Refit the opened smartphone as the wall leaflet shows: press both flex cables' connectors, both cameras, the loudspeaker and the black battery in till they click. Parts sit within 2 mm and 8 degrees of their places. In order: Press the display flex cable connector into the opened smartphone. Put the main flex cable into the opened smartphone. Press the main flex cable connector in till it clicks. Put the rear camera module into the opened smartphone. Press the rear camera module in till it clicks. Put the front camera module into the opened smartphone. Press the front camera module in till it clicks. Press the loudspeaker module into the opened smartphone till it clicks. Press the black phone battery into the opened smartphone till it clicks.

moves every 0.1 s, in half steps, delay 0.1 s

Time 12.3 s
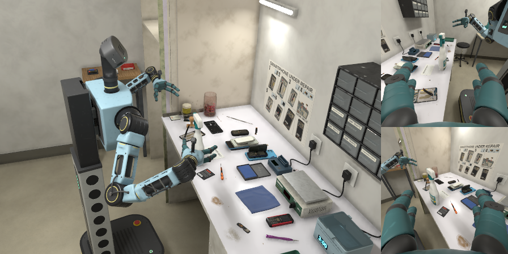C530 R511698549526520594596502473111t519434631i519566631m481566631r481434631e433727510 L468706701546524415412501452112t519566631i519434631m481434631r481566631e382721710

R498500499 L498500499
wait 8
L497498500t500499500i500501500m500501500r500499500
L490498503500498500500t500495500i500505500m500505500r500495500
L479498504500496500500
L459498506501490498500t500495500i500505500m500505500r500495500
L440498511503486500500t500495500i500505500m500505500r500495500
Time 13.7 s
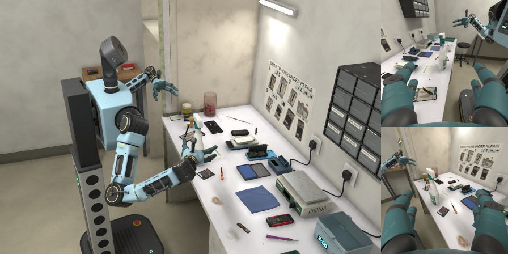C530 R511698549526520594596502473111t519434631i519566631m481566631r481434631e433727510 L465706702549524416413501450106t519561631i519439631m481439631r481561631e379722709

L425498520504474501500t500495500i500505500m500505500r500495500
L422496527508462503500t500495500i500505500m500505500r500495500
L443496536511446509500t500496500i500504500m500504500r500496500
L473496547512432514500t500496500i500504500m500504500r500496500
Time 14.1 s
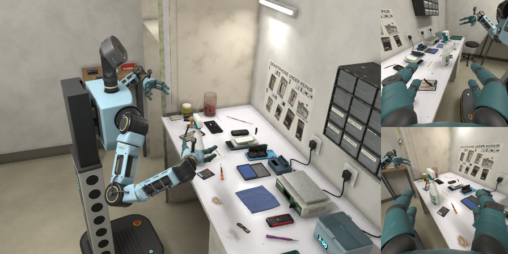C530 R511698549526520594596502473111t519434631i519566631m481566631r481434631e433727510 L454706706562527426423502436095t519555631i519444631m481444631r481556631e369723704

L494496556512424517500t500496500i500504500m500504500r500496500
L503498564509422520500t500496500i500504500m500504500r500496500
L500498567507422521500t500496500i500504500m500504500r500496500
L496500569502422520500t500496500i500504500m500504500r500496500
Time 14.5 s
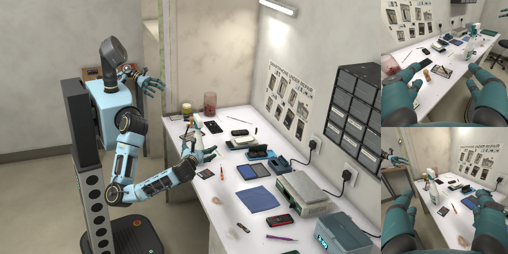C530 R511698549526520594596502473111t519434631i519566631m481566631r481434631e433727510 L453706716583539461458500409086t519551631i519448631m481448631r481552631e360725696

L491502572501422518500t500496500i500504500m500504500r500496500
L488504572499424520500t500495500i500504500m500504500r500496500
L491504569499426520500t500496499i500504500m500504500r500496500
L493504563499432517500t500495496i500504499m500504499r500496499
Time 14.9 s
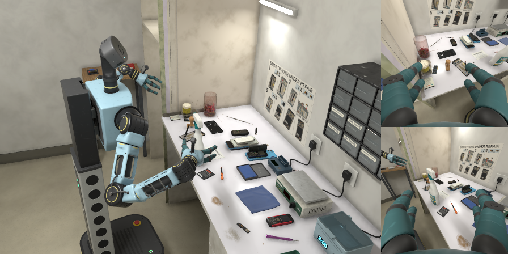C530 R511698549526520594596502473111t519434631i519566631m481566631r481434631e433727510 L452706730587550501502498400077t519546631i519452631m481452631r481548631e354723692

L503504548501448511500t500495492i500504497m500504497r500496497
L511502532505466507500t500495491i500505495m500505495r500495495
L512500514t500495491i500506491m500506491r500494491
Lt500494493i500505491m500505491r500495491
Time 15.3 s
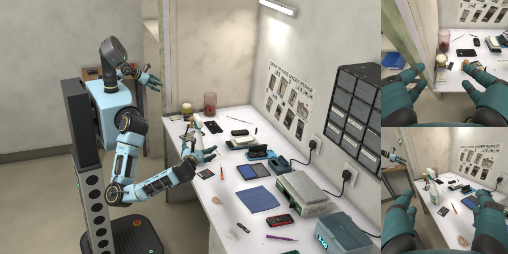C530 R511698549526520594596502473111t519434631i519566631m481566631r481434631e433727510 L453707738579555526531500405063t519538622i519459627m481459627r481541627e353720696

Lt500494494i500505492m500505492r500495492
Lt500493494i500506493m500506493r500494493
Lt500494495i500507494m500507494r500493494
Lt500495495i500507494m500507494r500493494
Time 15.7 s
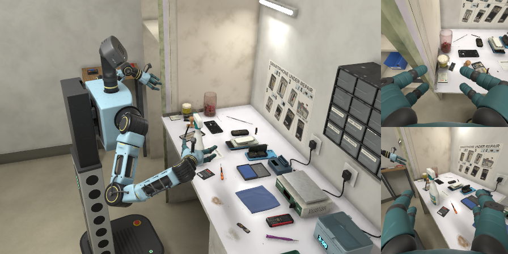C530 R511698549526520594596502473111t519434631i519566631m481566631r481434631e433727510 L453707739579555527532501405050t519531615i519465619m481465619r481535619e353720696

Lt500496497i500506495m500506495r500494495
Lt500497497i500505495m500505495r500495495
Lt500497497
Li500503497m500503497r500497497
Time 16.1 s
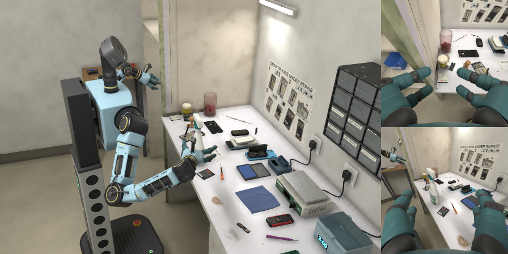C530 R511698549526520594596502473111t519434631i519566631m481566631r481434631e433727510 L453707739579555527532501405035t519525609i519473611m481473611r481527611e353720696

Lt500496499i500502498m500502498r500498498
Lt500495500i500503498m500503498r500497498
Lt500495500i500503498m500503498r500497498
Lt500495500i500503499m500503499r500497499
Lt500495500i500503499m500504499r500497499
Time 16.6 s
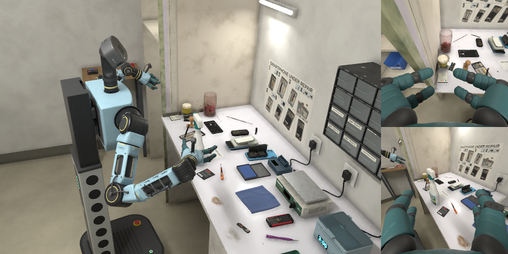C530 R511698549526520594596502473111t519434631i519566631m481566631r481434631e433727510 L453707739579555527532501405027t519519609i519476609m481476609r481524609e353720696

Lt500495500i500505500m500505500r500495500
Lt500495500i500505500m500505500r500495500
Lt500495500i500505500m500505500r500495500
Lt500495500i500505500m500505500r500495500
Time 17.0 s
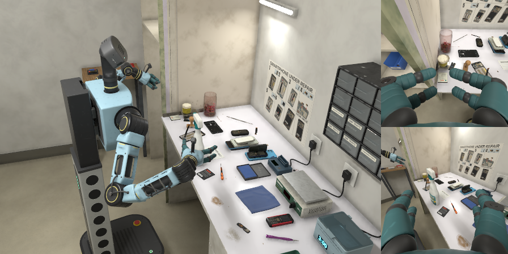C530 R511698549526520594596502473111t519434631i519566631m481566631r481434631e433727510 L453707739579555527532501405018t519514609i519480609m481480609r481520609e353720696

Lt500495500i500505500m500505500r500495500
Lt500495500i500505500m500505500r500495500
Lt500495500i500505500m500505500r500495500
Lt500495500i500505500m500505500r500495500
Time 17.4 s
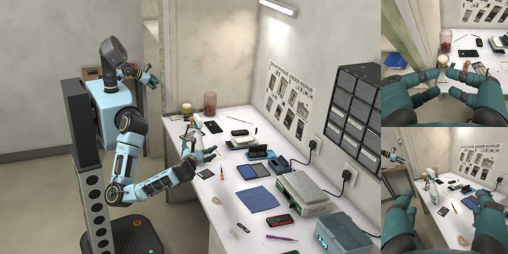C530 R511698549526520594596502473111t519434631i519566631m481566631r481434631e433727510 L453707739579555527532501405006t519508609i519486609m481486609r481514609e353720696

L501500498i500505500m500505500r500495500
L509502492i500505500m500505500r500495500
L522506479i500505500m500505500r500495500
L548514456i500505500m500505500r500495500
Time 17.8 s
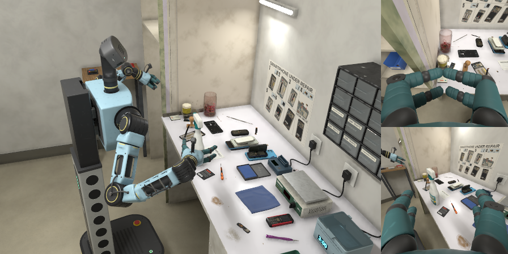C530 R511698549526520594596502473111t519434631i519566631m481566631r481434631e433727510 L454708737579555527532501405000t519504609i519491610m481492609r481508609e353720696

L575522435t500499499i500502498m500501499r500499499
L600526416t500498498i500503497m500502498r500498498e543486552
L614528404497498500500e569480570
L621532402492488504500e606482579
